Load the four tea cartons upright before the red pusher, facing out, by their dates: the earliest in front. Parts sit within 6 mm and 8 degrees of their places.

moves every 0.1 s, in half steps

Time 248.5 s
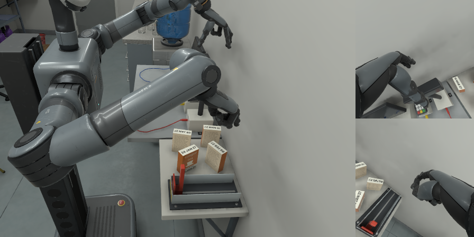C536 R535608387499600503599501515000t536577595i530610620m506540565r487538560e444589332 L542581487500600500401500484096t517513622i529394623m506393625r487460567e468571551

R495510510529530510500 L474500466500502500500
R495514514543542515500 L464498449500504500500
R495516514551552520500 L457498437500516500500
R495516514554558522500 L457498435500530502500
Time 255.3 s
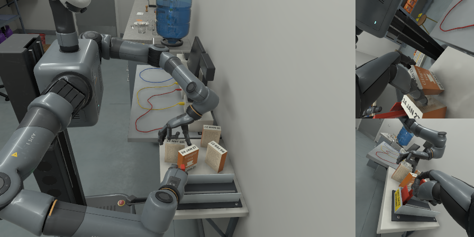C536 R508664378512590541529457586000t535578594i530610620m506540565r487538560e414616330 L509666435498596474600500493095t517509623i529398625m506397625r487460567e485607513

R508502503 L500518500
L498508502
R500500500 Le500494500
hold
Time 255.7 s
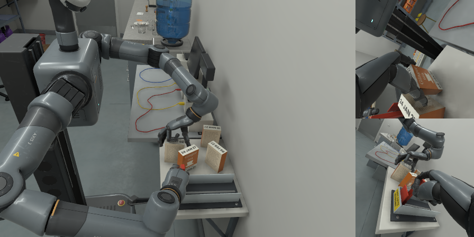C536 R509664378512590541529457586000t535578594i530610620m506540565r487538560e415615330 L509668435498596473600500493096t517509622i529397625m506397625r487460567e485608513

hold
R512500501500498500500 Li500503500m500502499
R528498502500496500500 Li500505500m500504500
R550500504500492500500 L502500500i500505500m500504500
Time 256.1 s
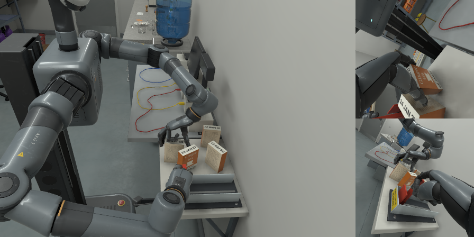C536 R512664378511590541527457586000t535578594i529610621m506540565r487538560e418615330 L509668435498596473600500493092t517509622i528402625m506399625r487460567e485607513

R572502505500490500500 Li500504500m500505500
R584500506500490500500 Li500505500m500504500
R588500507498490500500 Lm500505500
R590498507498490498500 Li500499500m500505500
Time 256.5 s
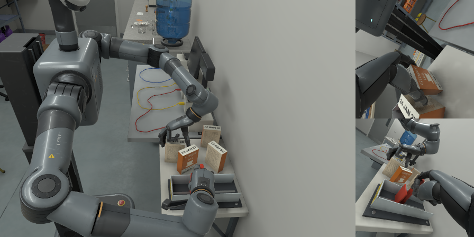C536 R530665379507590542519457588000t535578594i530610620m506540565r487538560e438617331 L509668435498596473600500493085t517508623i528407625m506405625r487460567e485607513

R588498507500490498500 Lm500505500
R588498507500490500500 Lt500501500m500505500
R588498507498490500500i500501500 Lm500505500
R588498509498492500500 Lm500505500
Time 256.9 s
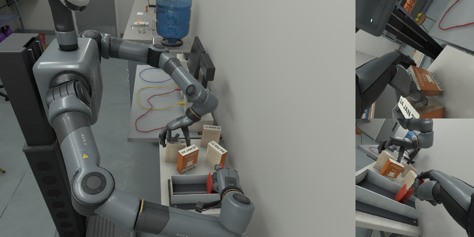C536 R548665381504590543511457589000t535578594i530610621m506540565r487538560e459624340 L509668435499596474600500493086t517510623i528404625m506411625r487460567e485607513

R582498508500492500500 Lt500495501m500501500
R562498507500494498500 Lt500491502i500502500m500501499r500500499
R540498505498498498500 Lt500487503i500504501m500503500r500500497
R520498503498500500500 Li500505501m500506500
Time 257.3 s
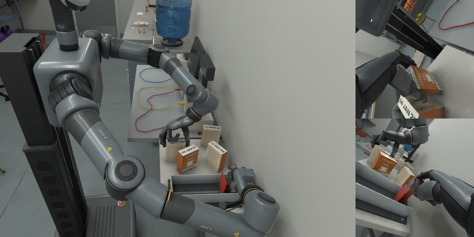C536 R559665382502590543507457590000t535578594i530610621m506540565r487538560e475625351 L509668435498596473600500493079t517504624i528407625m506409625r487460565e485607513

Lm500508499r500500497
Lt500493501i500503500m500510499r500500497
Lr500500497
L500498500m500509499r500500497
L500484500
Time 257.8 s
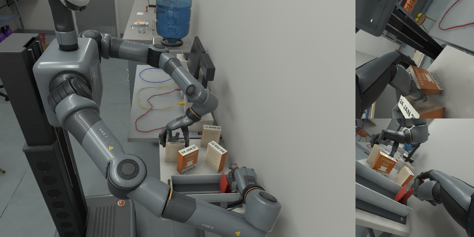C536 R559665382502590543507457590000t535578594i530610621m506540565r487538560e477624352 L509668435498596473600500493076t517503625i528409625m506410625r487459561e485607513

L502464500r500499497
L502432500
L500402500e504454506
L500390498500496500500t499494501r500499498e504444506
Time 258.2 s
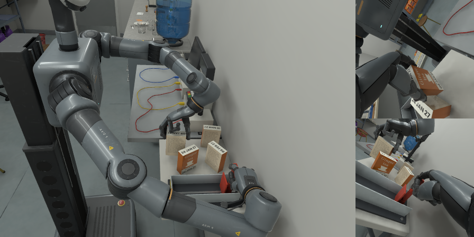C536 R559665382502590543507457590000t535578594i530610621m506540565r487538560e477624352 L509654435499596473600500493076t517502625i528409625m506410625r487459558e486601514

L502392494500492502500e500446500
L502414480500478502500
L502442468500460500500
L503472456500448500500
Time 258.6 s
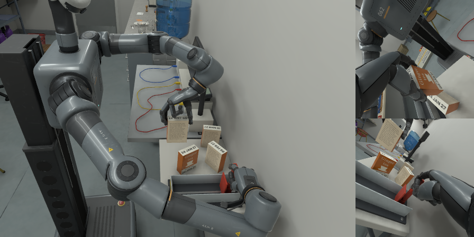C536 R559665382502590543507457590000t535578594i530610621m506540565r487538560e477625352 L509635431503596474599500510076t517502625i528409625m506410625r486458556e486592515

L502490448500440500500
L502500444500436500500e499484512
L504502444500436500500e497478512
L502502444498436500500e497474508
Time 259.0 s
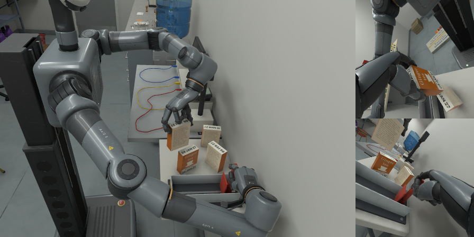C536 R559664382502590543507457590000t535578594i530610621m506540565r487538560e477624352 L510634420513597478587500549076t517502625i528409625m506410625r486458556e485589517

Ri500500499 L502502444498434500500e496470504
L504504442498434500500e494462494
L504512442500436500500e492450479
Ri500499500 L502530442500436498500e489442465
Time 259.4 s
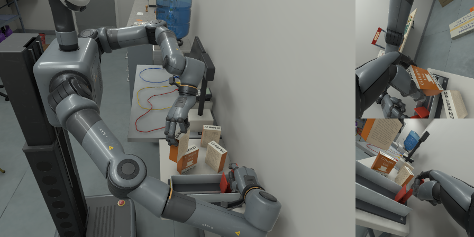C536 R559665382502590543507457590000t535578594i530610620m506540565r487538560e477624352 L511635407522597488549500587076t517502625i528409625m506410625r486458556e484580515

L502548442498438498500e484438449
Ri500499501 L502558446498442500500e475434430
Ri500499501 L502560450498446500500e461426403
L503550462500458498500
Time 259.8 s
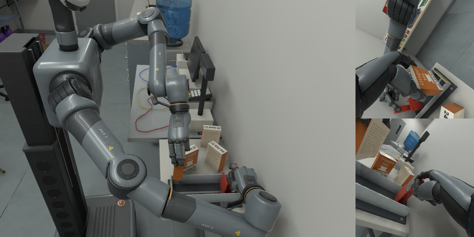C536 R559665382502590543507457590000t535578594i529609620m506540565r487538560e477625352 L512644397525597497512500599076t517502625i528409625m506410625r486458556e479566500

Ri500500501 L504538474500470498500
L503522488500482498500
hold
Ri500501499
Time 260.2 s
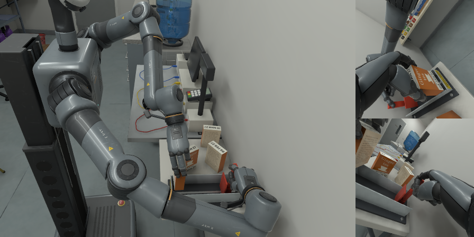C536 R559665382502590543507457590000t535578594i529610621m506540565r487538560e477625352 L512651392526597503492499600076t517502625i528409625m506410625r486458556e474562490

hold
L502500500
hold
hold
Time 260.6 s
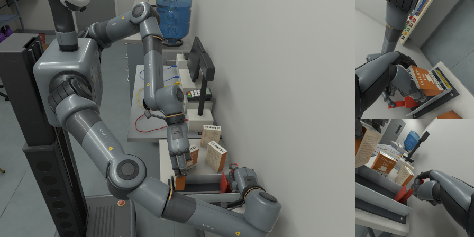C536 R559665382502590543507457590000t535578594i530610620m506540565r487538560e477625352 L512651392526597503492500600076t517502625i528409625m506410625r486458556e474562490

L500500498498502500500
L500502496498504498500e508510505
L500506494498504498500e512518507
L500514494498504498500e512522505
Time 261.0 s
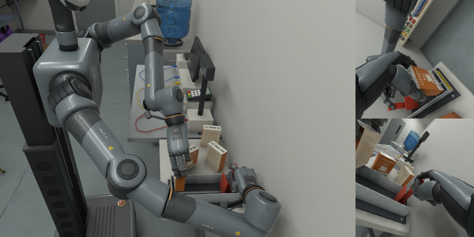C536 R559665382502590543507457590000t535578594i530610620m506540565r487538560e477625352 L512652391527596501494501600076t517502625i528409625m506410625r486458556e476564491

Ri500500501 L500526496
Ri500500501 L500532498500502498500
Ri500499500 L498538500
Ri500501499 L500540502
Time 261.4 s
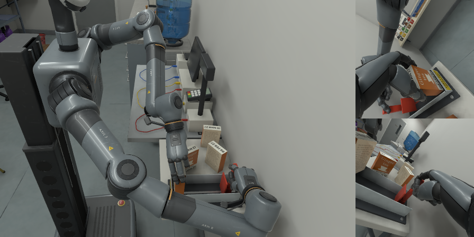C536 R559665382502590543507457590000t535578594i530610621m506540565r487538560e477625352 L512658390528596500496501600076t517502625i528409625m506410625r486458556e478569490

L502538502
Ri500500499 L502532500
L500524500
L500514500
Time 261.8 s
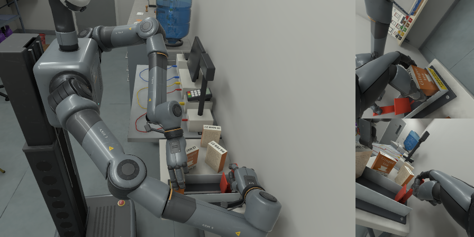C536 R559665382502590543507457590000t535578594i530610620m506540565r487538560e477625352 L512665390528596500496501600076t517502625i528409625m506410625r486458556e480576491

L500506502
hold
Ri500501501
hold
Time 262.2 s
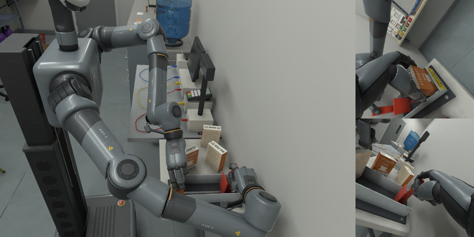C536 R559665382502590543507457590000t535578594i530610620m506540565r487538560e477625352 L512666390528596500496501600076t516502624i528409625m506410625r486458556e481577491

Ri500499501 Lt500496501i500501500m500505500
Ri500499500 Lt500499500i500501500m500501500
Ri500499500 L502500500t500501500i500499500m500499500
L502498500i500498500m500499500
L502494500t500501500i500498500m500498500
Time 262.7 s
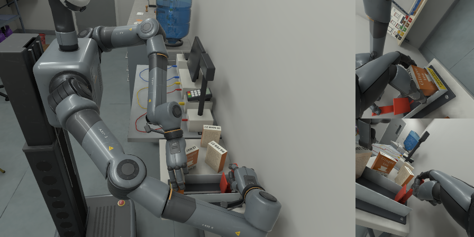C536 R559665382502590543507457590000t535578594i530610621m506540565r487538560e477625352 L512666390528596500496501600081t516505624i528407625m506408625r486458556e481576491

L500480500t500501500i500497500m500498500
L500460500500498502500t501505499i500495501m500491500r500501503e486460497
L502440504500492502500t501506498i501492499m500485499r500501505e482446501
L505434510500480502500i501491498m500488499r500501505e481448509
